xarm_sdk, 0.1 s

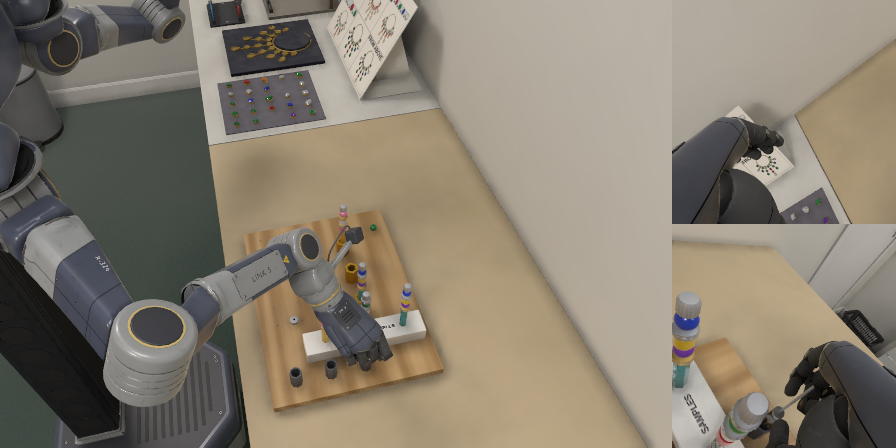R 546 -337 94, 15 5 -99, 50 -87 3, 13, tips 17 27 106, 18 67 108, 6 44 74, -10 40 66, -21 39 60. L 505 338 417, 0 0 -100, -100 0 0, 96, tips 15 12 123, 21 -106 124, 4 -106 125, -13 -107 122, -28 -104 102. Base. Camera 390 -814 974, 15 65 -74, 97 -23 -1
right.set_servo_cartesian([545.9, -337.1, 94.1, 178.3, -9.0, 30.1])
right.set_gripper_position(116)
right.move_thumb(17.2, 27.3, 106.3)
right.move_index(17.5, 67.3, 107.7)
right.move_middle(6.5, 43.6, 74.2)
right.move_ring(-9.6, 40.1, 66.0)
right.move_little(-20.9, 39.0, 59.9)
left.set_servo_cartesian([504.8, 338.0, 416.9, 179.9, 0.0, -90.0])
left.set_gripper_position(850)
left.move_thumb(15.1, 12.0, 123.1)
left.move_index(21.1, -105.7, 124.2)
left.move_middle(4.0, -106.2, 125.3)
left.move_ring(-12.5, -106.9, 121.5)
left.move_little(-28.1, -104.4, 102.2)
base.move(0.0, 0.0, 0.0)

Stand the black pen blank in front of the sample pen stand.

right.set_servo_cartesian([546.0, -336.8, 78.4, 178.3, -9.1, 30.1])
right.set_gripper_position(117)
right.move_thumb(16.8, 26.8, 106.3)
right.move_index(17.1, 67.7, 107.5)
right.move_middle(6.5, 43.7, 74.0)
right.move_ring(-9.7, 40.1, 65.7)
right.move_little(-20.7, 39.0, 60.0)
base.move(0.1, 0.1, 0.0)
